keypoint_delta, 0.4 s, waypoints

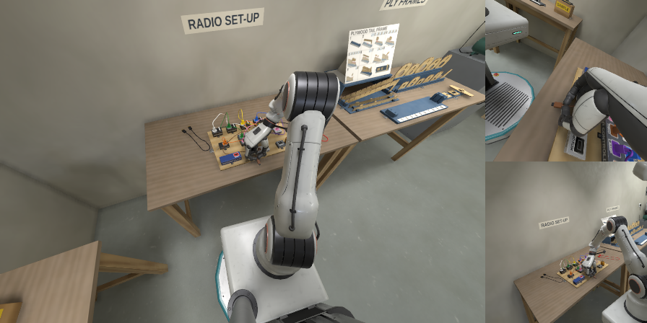R 75 706 523, 8 97 -21, -94 1 -34, 0, tips 25 54 155, 26 75 157, 9 62 95, -14 59 84, -30 57 76. Base. Camera 715, 0 81 58, 100 0 0

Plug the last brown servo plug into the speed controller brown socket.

R500500500505500501496500498t500493500i499511500m500500505r500500506l500500505 B500500500
